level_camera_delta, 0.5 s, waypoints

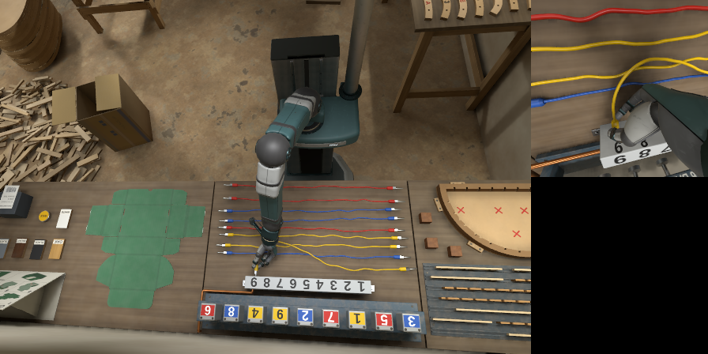R -220 1352 170, -63 35 -69, 50 87 -2, 10, tips 13 30 124, 16 64 125, 7 44 64. Base. Camera 1388, -13 92 37, 99 14 0

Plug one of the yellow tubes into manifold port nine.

R499501513500499500501t503500501i499501499m499499509 B500500500
